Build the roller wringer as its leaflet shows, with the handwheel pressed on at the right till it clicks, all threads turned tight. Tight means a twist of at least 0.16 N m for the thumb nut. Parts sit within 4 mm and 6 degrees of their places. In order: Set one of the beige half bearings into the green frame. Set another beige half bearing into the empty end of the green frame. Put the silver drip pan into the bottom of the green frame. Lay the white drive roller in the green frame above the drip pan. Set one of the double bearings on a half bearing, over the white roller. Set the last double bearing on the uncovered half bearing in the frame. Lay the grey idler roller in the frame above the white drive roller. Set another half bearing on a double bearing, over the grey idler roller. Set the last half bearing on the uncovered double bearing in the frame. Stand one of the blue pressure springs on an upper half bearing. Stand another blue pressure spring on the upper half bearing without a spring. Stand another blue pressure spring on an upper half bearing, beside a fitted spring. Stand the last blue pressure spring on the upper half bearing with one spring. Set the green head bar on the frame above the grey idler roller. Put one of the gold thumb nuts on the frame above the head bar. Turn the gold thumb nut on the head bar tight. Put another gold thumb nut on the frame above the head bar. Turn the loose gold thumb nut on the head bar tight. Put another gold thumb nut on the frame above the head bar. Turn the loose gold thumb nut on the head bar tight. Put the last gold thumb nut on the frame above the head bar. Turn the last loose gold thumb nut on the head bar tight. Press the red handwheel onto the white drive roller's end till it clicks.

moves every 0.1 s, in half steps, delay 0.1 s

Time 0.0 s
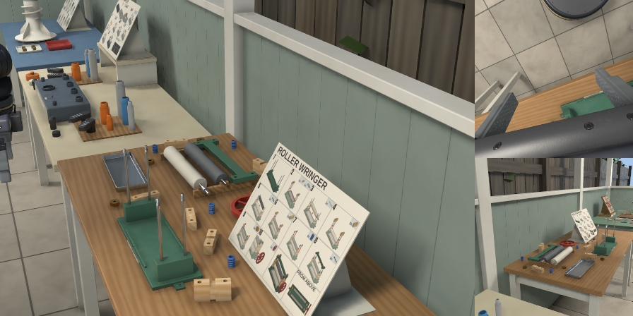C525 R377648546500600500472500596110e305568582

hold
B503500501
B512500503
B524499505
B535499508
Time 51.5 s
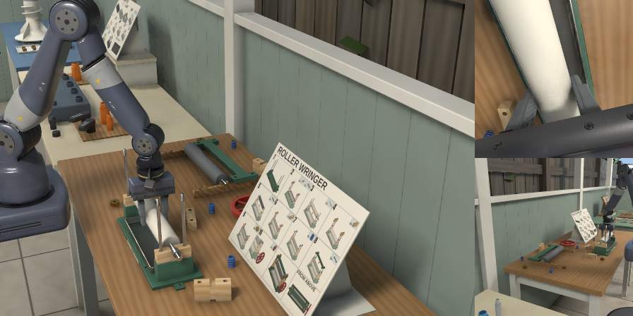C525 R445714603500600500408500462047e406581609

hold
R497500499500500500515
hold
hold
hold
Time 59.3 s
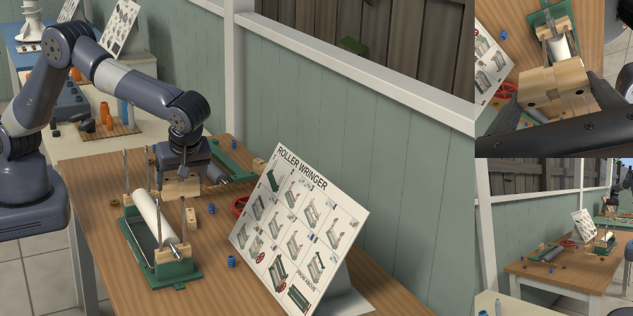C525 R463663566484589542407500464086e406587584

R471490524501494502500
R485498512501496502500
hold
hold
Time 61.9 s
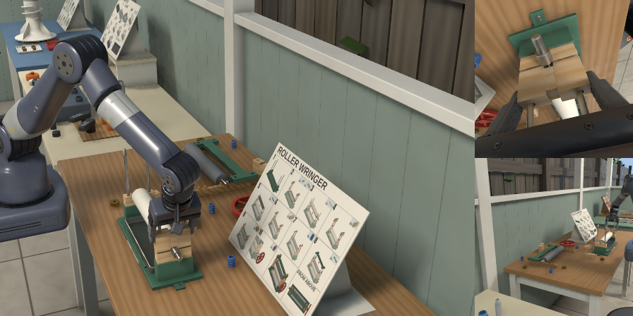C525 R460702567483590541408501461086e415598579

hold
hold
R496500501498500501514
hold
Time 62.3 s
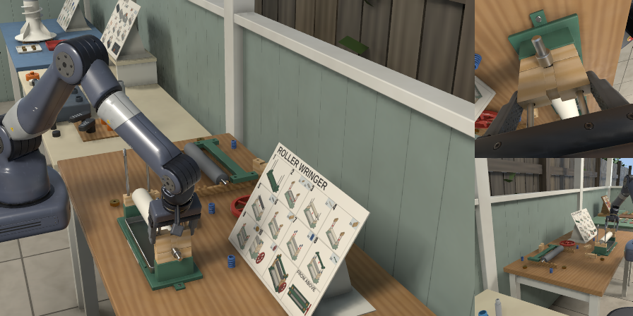C525 R460703567484590541408501461086e415598579

hold
hold
R501498502
hold
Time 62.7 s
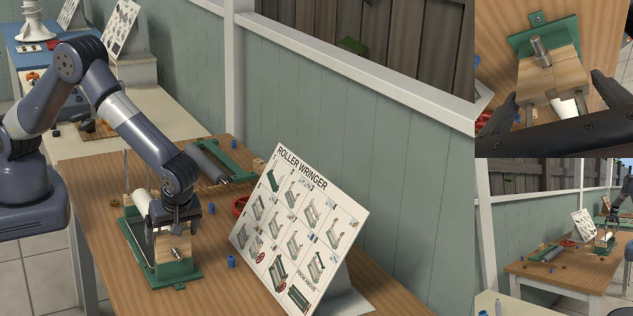C525 R460703568483590540408500461100e415598579

hold
R499482498500500500504
R502460493
R504436488
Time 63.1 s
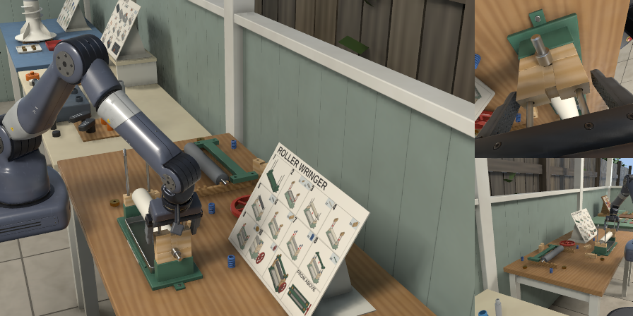C525 R460700567483590540408500461104e413596580

R505418492500502500500
R502412512502508499500
R499422541502516499500
R496450579500522500500
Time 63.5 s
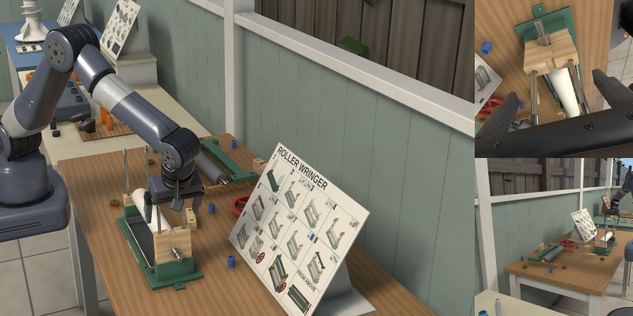C525 R461683568486590541406501465104e407588584

R496478611501526502500
R496494622501526502500
R498496621500526500500
R505498623502526499500
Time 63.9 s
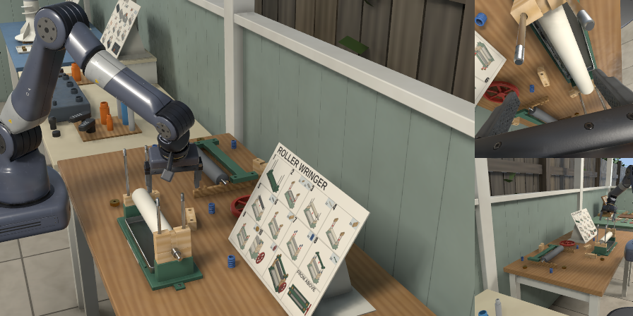C525 R460678592493590543401500484104e400579597

R516498623502526499500
R529500619500526500500
R541500617500528500500
R552500611502528499500
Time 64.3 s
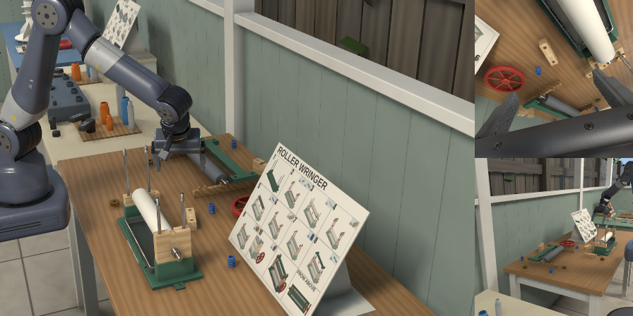C525 R465678618502590544400500504104e398576608

R561498607502526499500
R570500602502526499500
R575502598501526497500
R576504595501526497500
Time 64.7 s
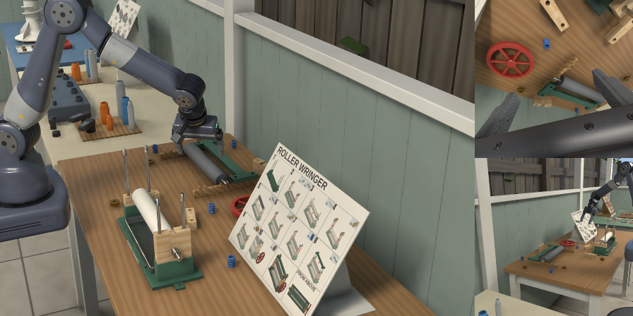C525 R479678642510590543403499524104e405579618

R576508597502526499500
R573516598502526499500
R568522598501526497500
R564530598501526497500
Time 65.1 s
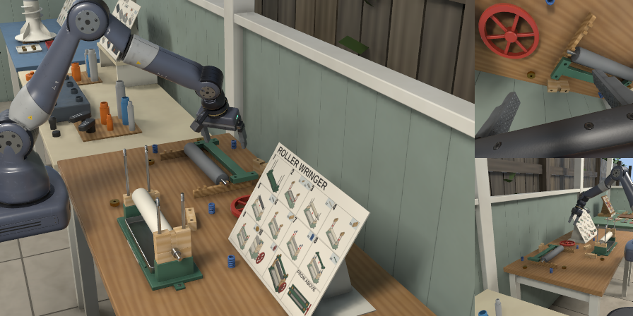C525 R495681663519590540410499543104e414587628

R560536599501526497500
R556544599499526498500
R549550599499526498500
R545556598501526497500
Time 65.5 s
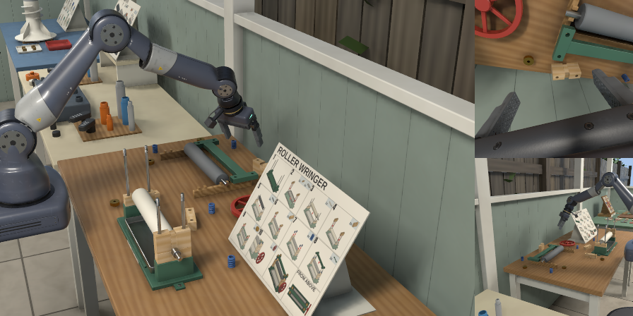C525 R508690685526590535420500560104e423600642

R540558596501524497500
R534556588501522497500
R529550575501520497500
R522536551502514499500
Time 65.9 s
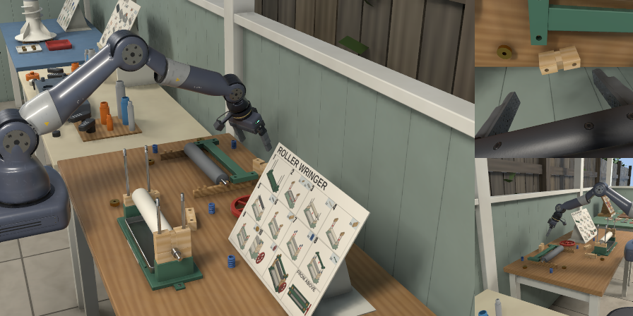C525 R516702706533589530432500573104e429617654

R515524533500508500500
R507510512499504498500
R501502504
hold
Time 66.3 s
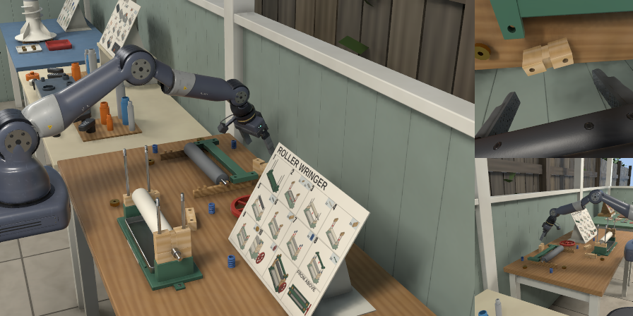C525 R519706712535589528437500577104e430623658

hold
hold
hold
R499500496
R498500494
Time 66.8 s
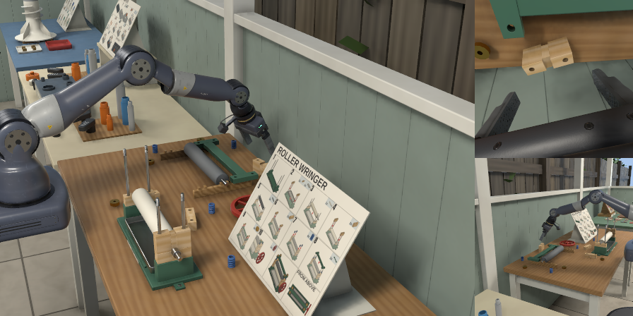C525 R519706712535589528436500577104e430623658

hold
hold
hold
R502510499
R506524500500502500500
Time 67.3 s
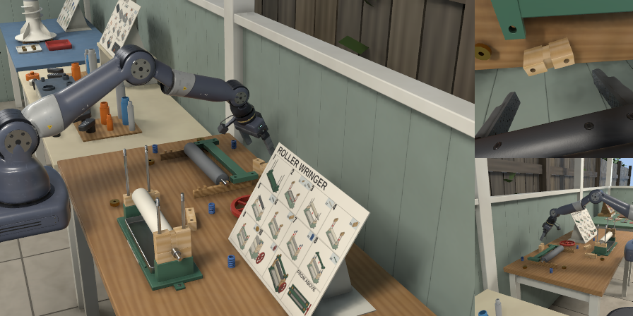C525 R519707712535589528436500577104e430623657

R510544503
R510554505502502499500
R508556503
R507550502
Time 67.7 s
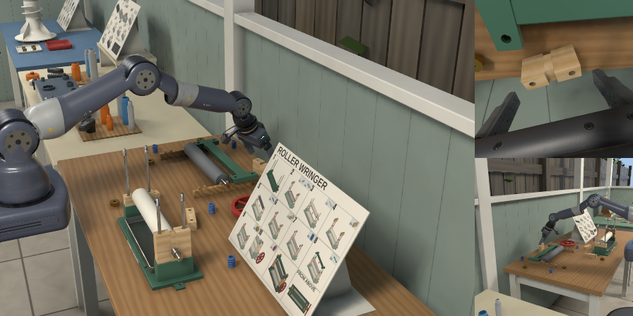C525 R522719713535589528438500578104e433633659

R504538500
R502526499
R500510500
hold
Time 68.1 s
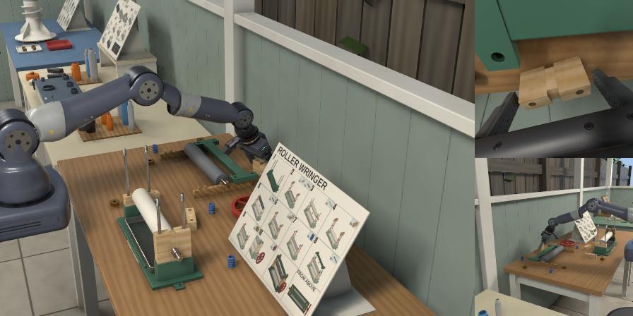C525 R522725713535589528438500578104e434638660

R497498499
hold
R499498498500500500460
R499498498500500500460
R499498498500500500460
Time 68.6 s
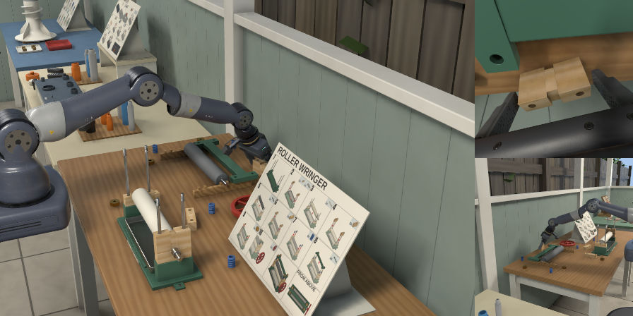C525 R522725713535589528438500578093e434638660

R499498498500500500460
R499498498500500500460
R497498499500500500490
R497496499500500500490
R499482498500500500490
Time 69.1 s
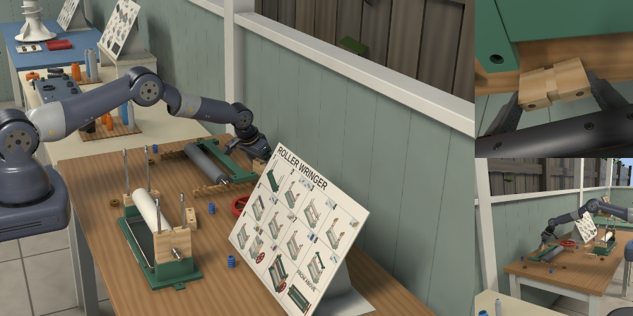C525 R522725713535589528438500578086e434638660

R499464496500502500500
R489440487500508500500
R474424478500516500500
R458416463500528500500
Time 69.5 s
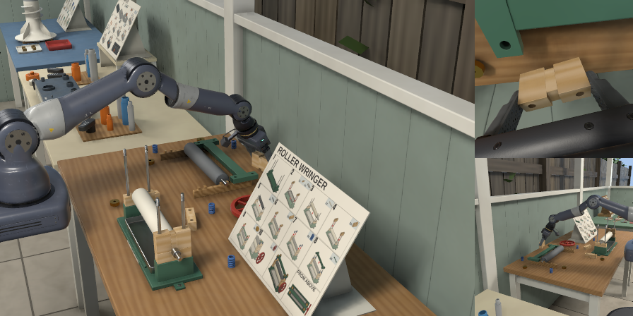C525 R520714711537589526443500582086e431626658

R444418449500538500500
R439418442500544500500
R436420441500546500500
R436420441501544502500
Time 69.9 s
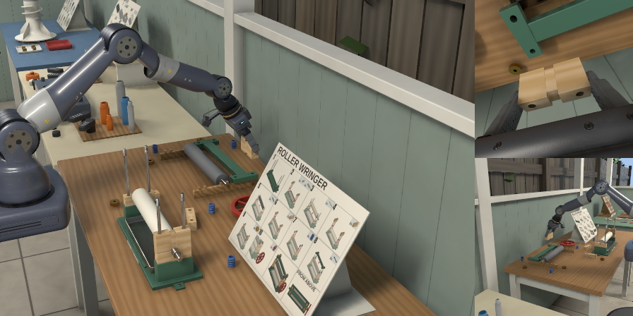C525 R507696699544589513471500596086e419602654

R433418438499546503500
R432422436498546501500
R430426437498546501500
R427430434500548500500
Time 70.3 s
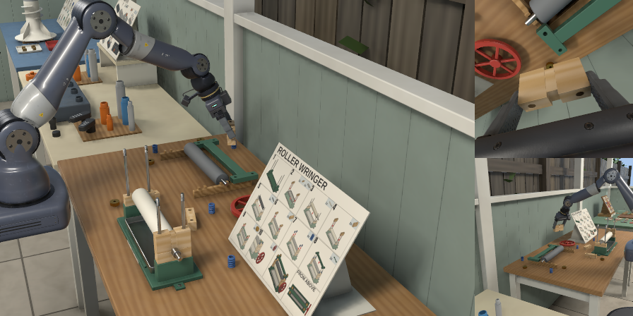C525 R492679686546589498505500600086e404586648

R424434431500548500500
R420444428499548503500
R415452426499550503500
R413462425498550501500
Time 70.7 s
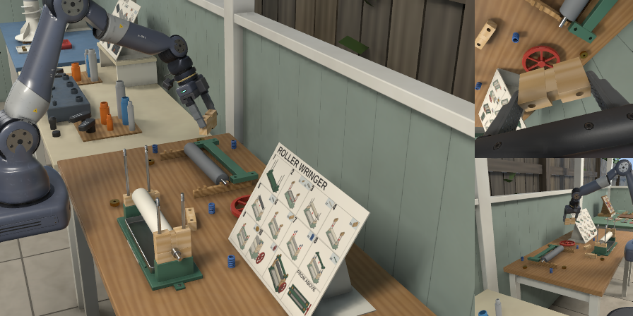C525 R474667671542589482540499591086e389575639

R409470422498550501500
R407480422501548502500
R407486420501548502500
R407492420498548501500
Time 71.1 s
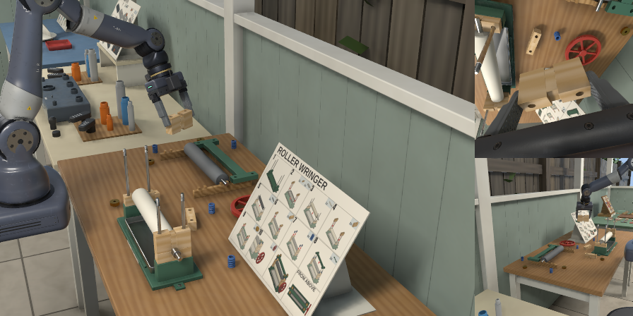C525 R454663654533589469570499571086e376569630

R408498424498546501500
R417498431499540503500
R429498440499536503500
R448500456499526503500
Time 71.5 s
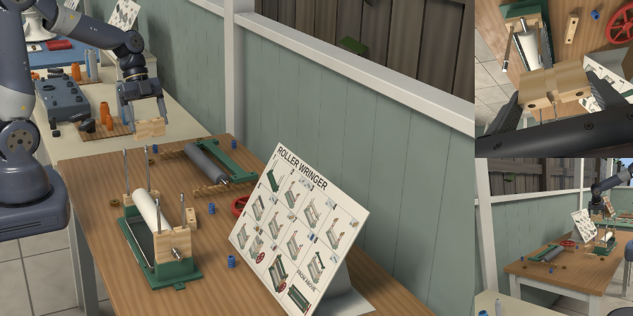C525 R436662639521589460589500547086e365566623

R466500473500516500500
R482498488500508500500
R496498495
hold
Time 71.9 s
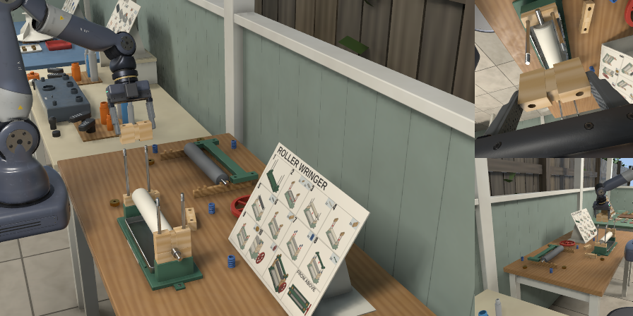C525 R431662635518589458592500540086e362566620

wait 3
R500500500
hold
R500500500
hold
hold
R495510504500502500500
R490522508
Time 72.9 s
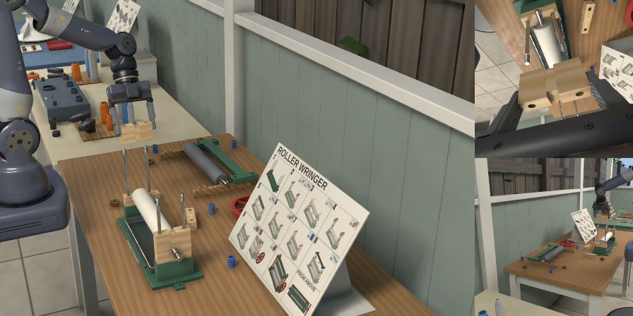C525 R431663636518589458592500540086e363566621

R492524507501502502500
R494520502
R497516499
R499516498
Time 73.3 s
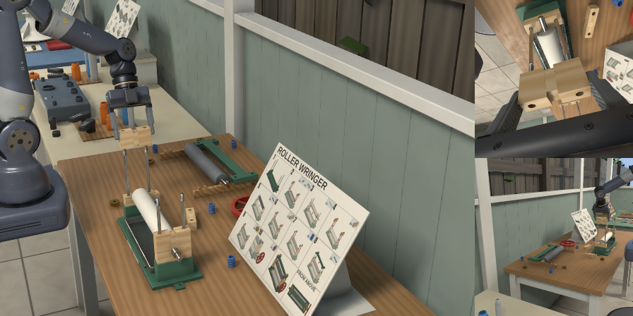C525 R430668637517589458592501538086e365566623

R502524499
R500534500
R499548498
R499560498
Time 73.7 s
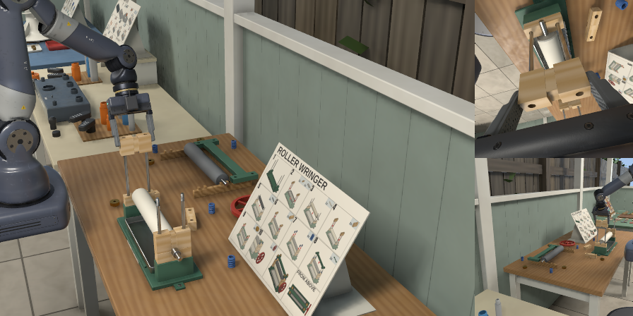C525 R430674637517589458592500538086e369567626

R499568498
R500564500
R497566499
R497564499
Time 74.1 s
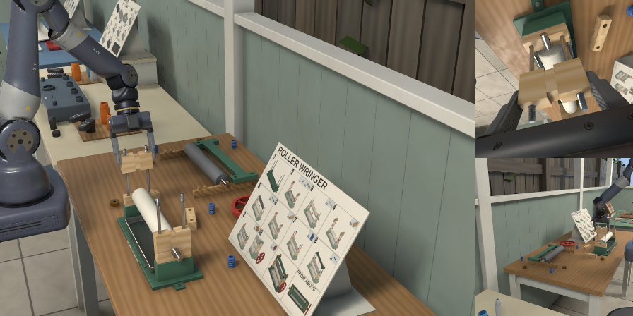C525 R430689637517589458592501538086e380570634

R499560498
R499552498
R497538499
R497524499
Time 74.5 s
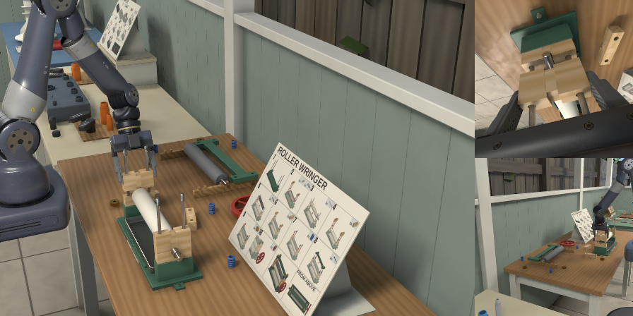C525 R430701637517589458592500538086e389575640

R497512499
hold
hold
R499500498501500502514
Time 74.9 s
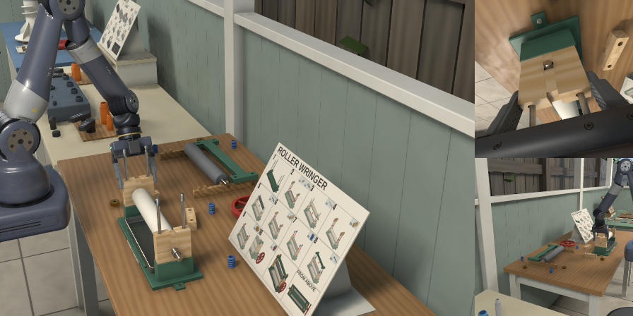C525 R430704637518589458592500538086e390576641

hold
hold
hold
hold
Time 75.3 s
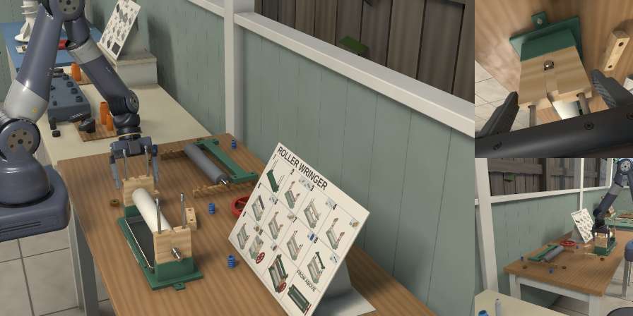C525 R430704637517589458592500538100e390576641

hold
R499482503
R498462507
R496438512
R500426522
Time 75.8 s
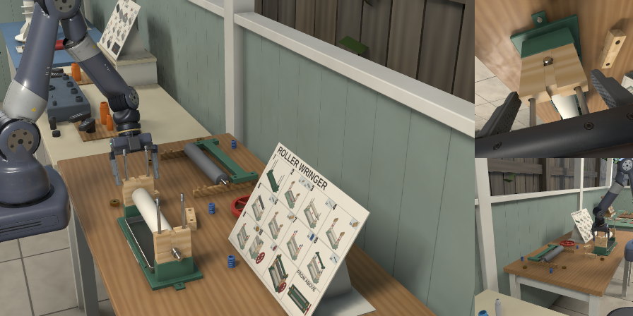C525 R430698638517589458592501538100e384572637

R517448549505500502500
R538478580512500504500
R550508596516498507500
R555524603516498507500
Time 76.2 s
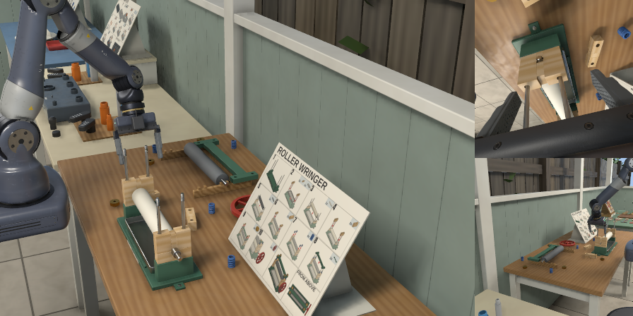C525 R435689652515592464592500539100e384573640

R558532604516498507500
R558532604517498506500
R557530602517498506500
R557530602517498506500
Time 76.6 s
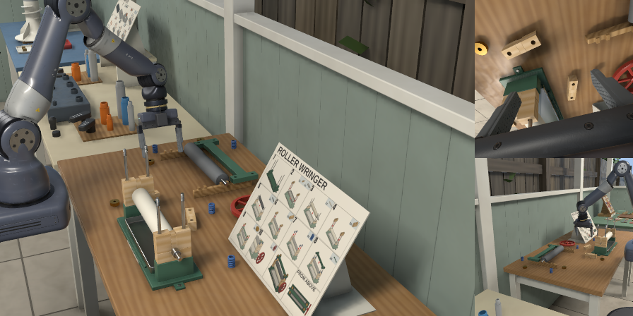C525 R447695675510596475592501540100e397583651

R555532603517498506500
R554530601517500506500
R555530603517500506500
R554530599517498506500
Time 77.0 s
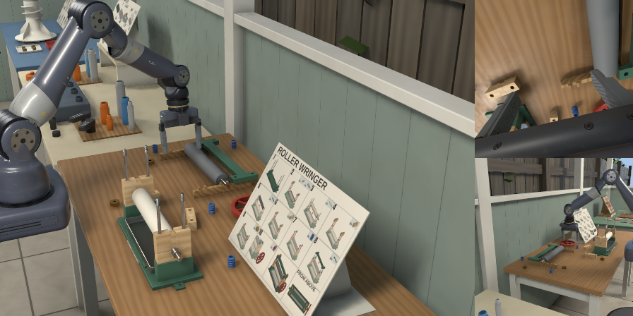C525 R460702698505599487591501541100e407596662

R552528594517498506500
R544524580515498505500
R531516557510498503500
R519510533507500502500
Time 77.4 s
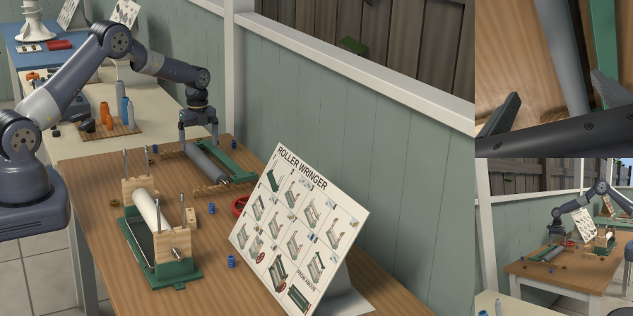C525 R470708718500600498591501542100e415612670

R510504513
hold
hold
R499498498
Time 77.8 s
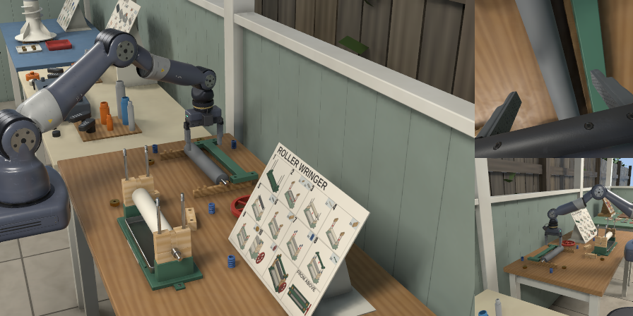C525 R472709721500600500591500542100e416614670

hold
hold
hold
R499496496
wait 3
R499514498500500500462
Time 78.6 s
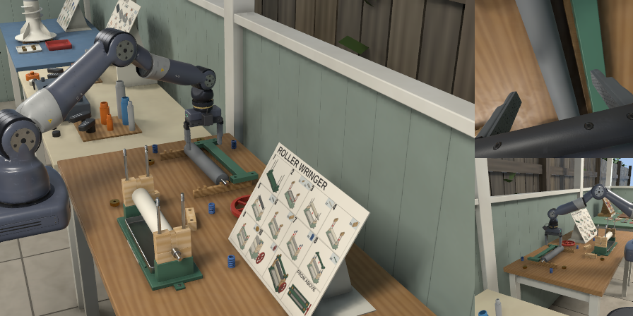C525 R472708721500600500591500542100e416613670

R499532498
R501542497
R501546497
R499546498502502499500
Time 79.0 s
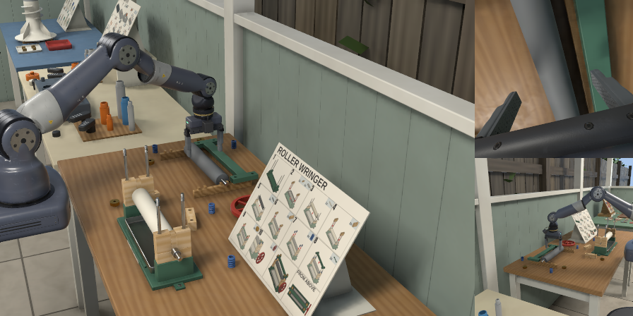C525 R473717721500600500591500542091e418618672

R499548498
R499540498
R499532498
R499518498
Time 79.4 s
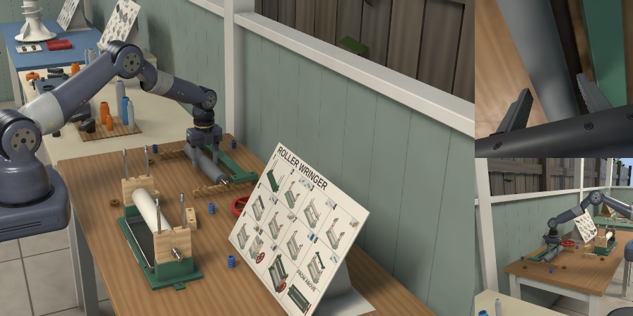C525 R473727721500600500591500541062e419624673

hold
hold
R499498498500500500460
R499498498500500500460
